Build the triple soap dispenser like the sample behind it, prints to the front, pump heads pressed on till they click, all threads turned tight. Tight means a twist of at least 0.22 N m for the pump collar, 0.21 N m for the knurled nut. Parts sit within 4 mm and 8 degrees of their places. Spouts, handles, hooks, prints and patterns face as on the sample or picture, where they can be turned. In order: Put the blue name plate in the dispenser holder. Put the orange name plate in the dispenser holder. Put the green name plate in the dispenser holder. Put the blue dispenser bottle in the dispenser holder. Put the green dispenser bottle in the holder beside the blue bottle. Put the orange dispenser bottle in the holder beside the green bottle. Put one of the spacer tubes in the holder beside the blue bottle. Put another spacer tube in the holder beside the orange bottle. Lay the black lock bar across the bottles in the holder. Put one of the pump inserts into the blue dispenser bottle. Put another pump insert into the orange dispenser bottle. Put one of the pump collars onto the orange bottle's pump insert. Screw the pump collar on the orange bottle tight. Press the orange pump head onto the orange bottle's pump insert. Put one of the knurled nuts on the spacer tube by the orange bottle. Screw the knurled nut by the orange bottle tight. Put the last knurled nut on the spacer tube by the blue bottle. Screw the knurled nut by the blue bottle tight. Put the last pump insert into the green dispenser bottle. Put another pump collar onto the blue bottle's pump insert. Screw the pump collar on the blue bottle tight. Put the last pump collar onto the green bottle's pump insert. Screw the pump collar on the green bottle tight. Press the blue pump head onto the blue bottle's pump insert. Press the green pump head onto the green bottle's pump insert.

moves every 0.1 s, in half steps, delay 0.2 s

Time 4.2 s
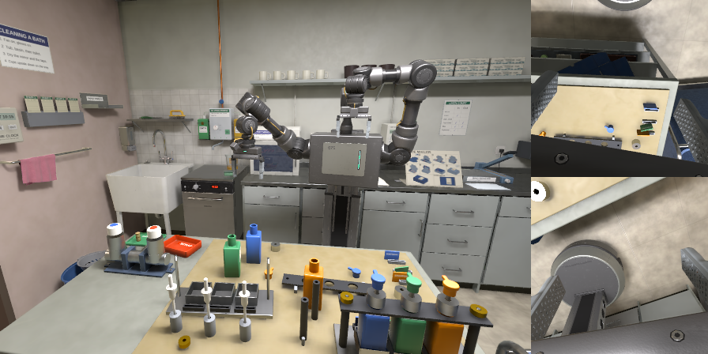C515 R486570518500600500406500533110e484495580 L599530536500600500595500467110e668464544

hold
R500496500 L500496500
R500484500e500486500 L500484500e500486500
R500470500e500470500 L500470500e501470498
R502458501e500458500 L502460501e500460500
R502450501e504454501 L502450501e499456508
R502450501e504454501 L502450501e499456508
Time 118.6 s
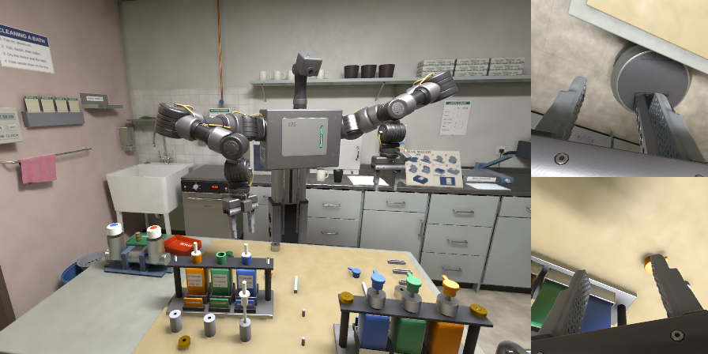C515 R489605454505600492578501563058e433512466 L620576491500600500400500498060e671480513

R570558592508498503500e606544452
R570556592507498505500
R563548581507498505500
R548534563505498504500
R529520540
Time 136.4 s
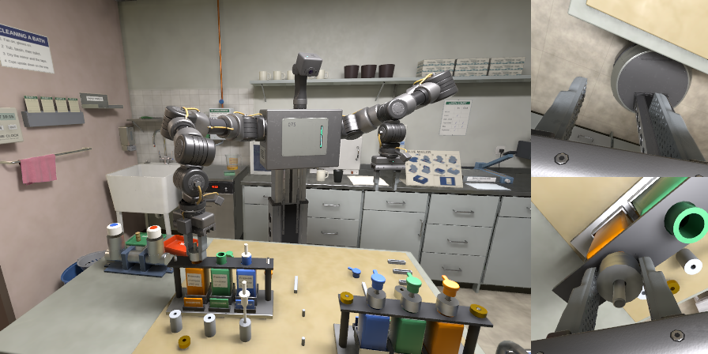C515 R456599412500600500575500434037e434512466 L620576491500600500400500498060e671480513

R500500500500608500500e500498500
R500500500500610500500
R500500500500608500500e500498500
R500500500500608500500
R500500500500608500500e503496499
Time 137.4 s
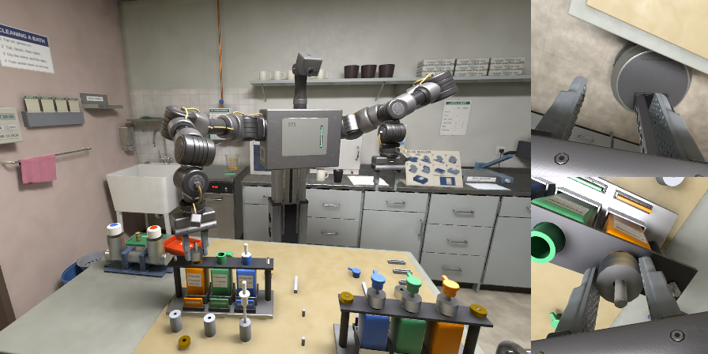C515 R456599412500600500407499463037e434512466 L620576491500600500400500498060e671480513

R500498500500608500500
R500498500500608500500
R499500502498602499500e492508504
R499500502498562499500
R500498500500522500500
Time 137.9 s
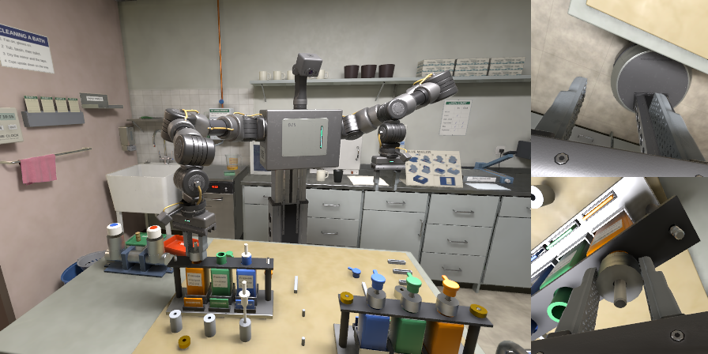C515 R456599412499600500419500558037e434513466 L620576491500600500400500498060e671480513

hold
R500500500500500500500
R500500500500500500510
R500498500500500500509
hold
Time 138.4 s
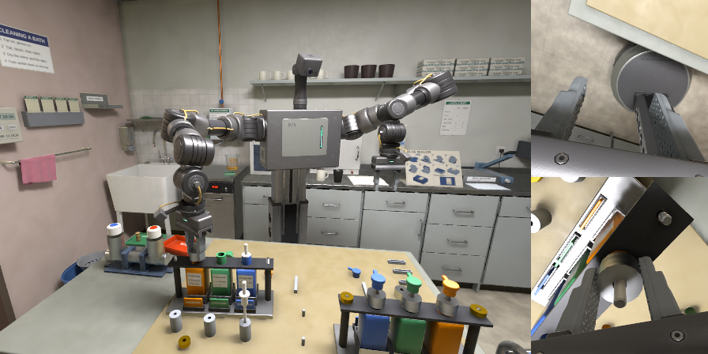C515 R456599412500600500425500566037e434513466 L620576491500600500400500498060e671480513

hold
R500500500500492500500
R500500500500454500500
R500500500500414500500
R500500500500396500500e504480499
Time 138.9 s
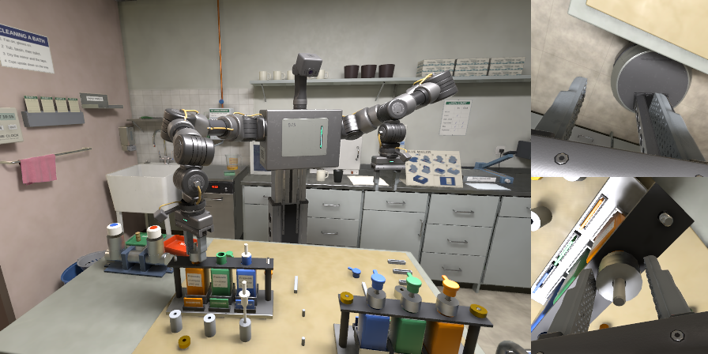C515 R456599412500600500416500554046e434513466 L620576491500600500400500498060e671480513

R500500500500394500500
R500500500500390500500
R502500501500390500500
R500498500499392502500e506478500
R499500502500392500500e501484503
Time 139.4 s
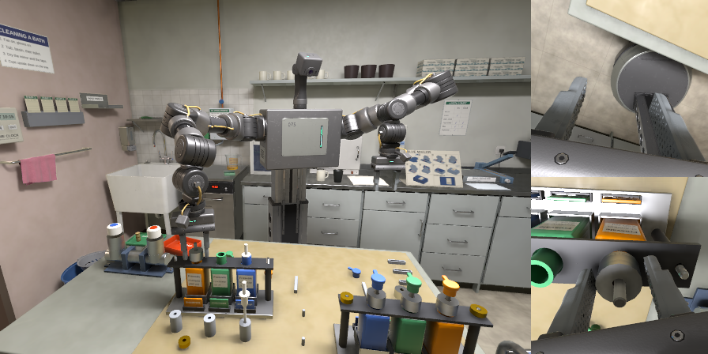C515 R456599412500600500409500458046e435509466 L620576491500600500400500498060e671480513

R500498500500392500500
R500500500500394500500e497502501
R500498500500392500500
R499500502500390500500e497504501
R502500501500392500500
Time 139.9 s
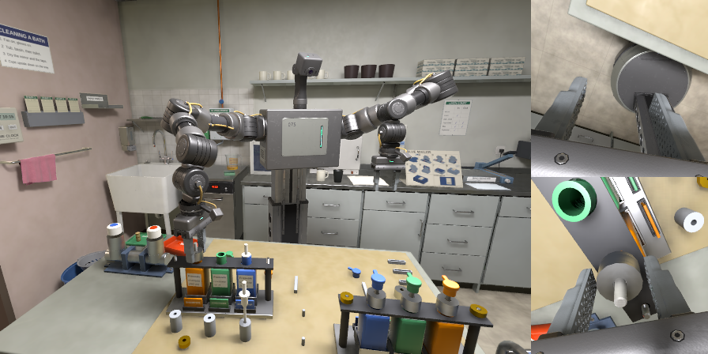C515 R456599412500600500489500401046e436506466 L620576491500600500400500498060e671480513

R500500500499392502500e500500500
R500498500497392501500
R499500502500392500500e497502501
R500500500500392500500e498508499
R500500500500392500500
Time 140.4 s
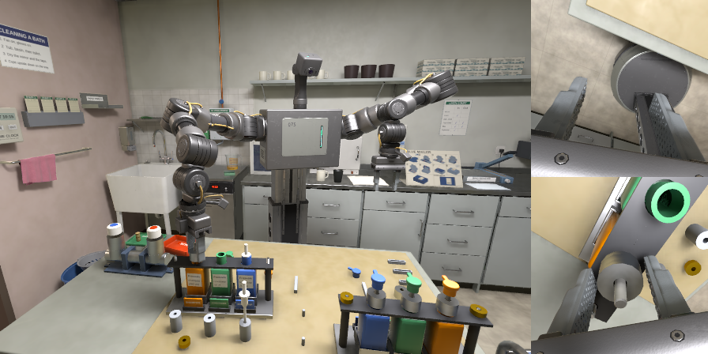C515 R456599412500600500579500439046e436506466 L620576491500600500400500498060e671480513

R500500500500394500500e500500500
R500500500500392500500
R500500500500392500500e500502500
R500498500500392500500
R500500500499392502500e497502501
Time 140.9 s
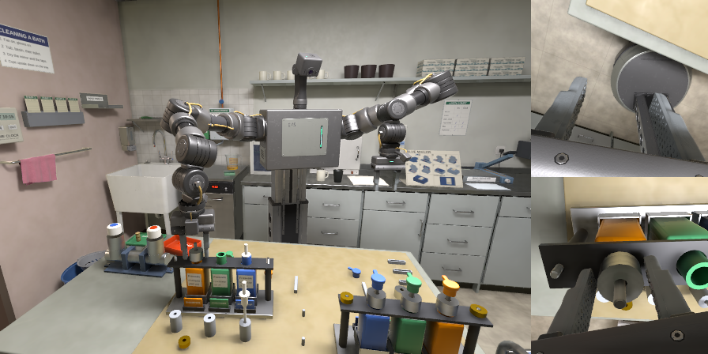C515 R456599412500600500594500535046e436507466 L620576491500600500400500498060e671480513

R500498500500390500500
R499500502500392500500e495504502
R500500500500394500500
R500500500500392500500
R501498498500396500500
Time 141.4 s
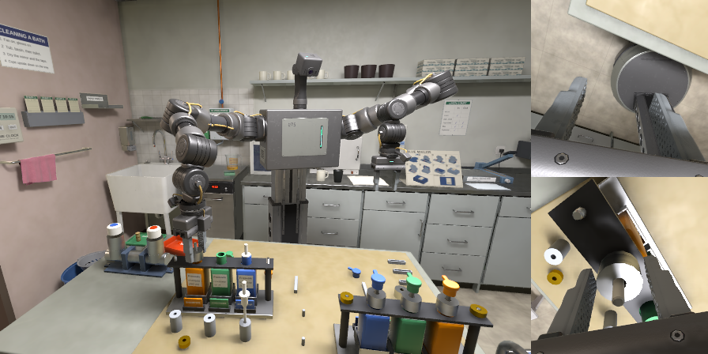C515 R456599412500600500519500598046e436507466 L620576491500600500400500498060e671480513

R500500500500422500500
R502502501500452500500
R502502501500476500500
hold
hold
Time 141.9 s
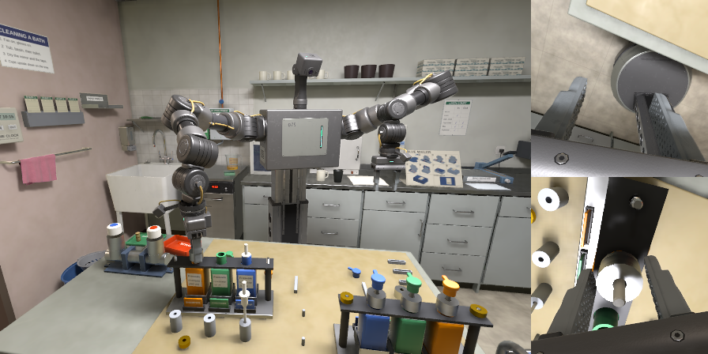C515 R456600412500600500458500591046e437504465 L620576491500600500400500498060e671480513

R499498502500502500483
hold
hold
hold
hold
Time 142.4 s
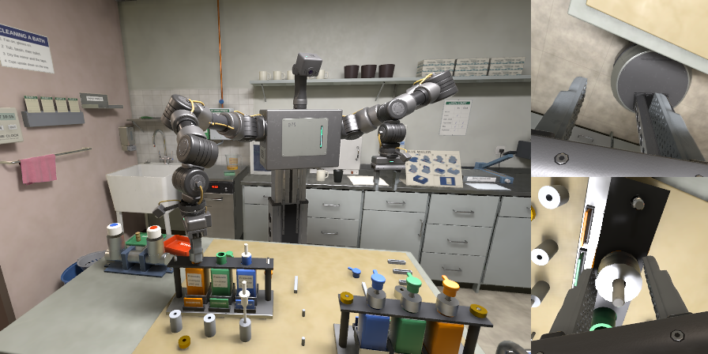C515 R456599412500600500458500591037e437504466 L620576491500600500400500498060e671480513

hold
R500502500500502500500
R500502500500514500490
R500504500500534500500
R500504500500566500500
R500504500500594500500
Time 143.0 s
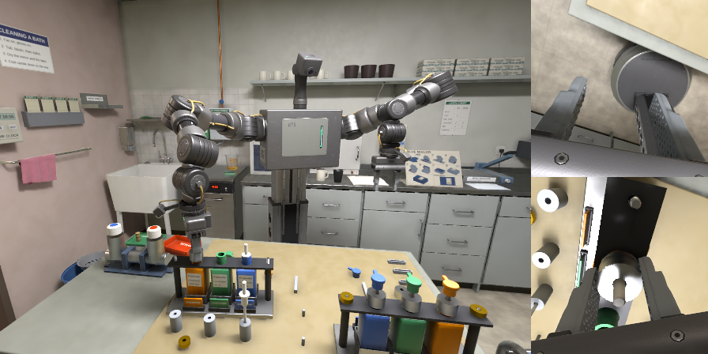C515 R456599412500600500470500595036e437505465 L620576491500600500400500498060e671480513

R498504499500606500500
R498504499500610500500
R500504500500610500500
R499504502500610500500
R497504501500610500500
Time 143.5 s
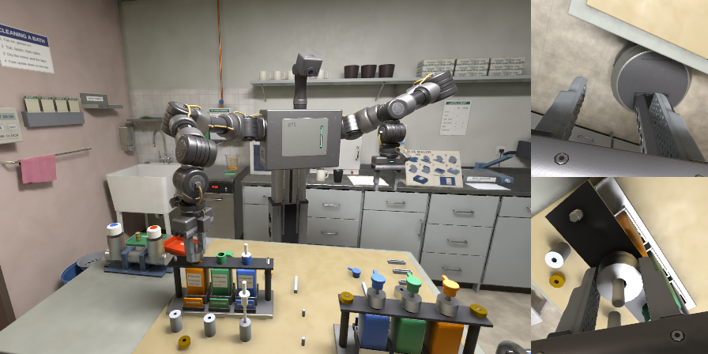C515 R456600412500600500560500580036e435510466 L620576491500600500400500498060e671480513

R498502499500610500500e495506502
R500502500500610500500e500498500
R500502500500608500500e500498500
R500502500500608500500e500500500
R500502500500608500500
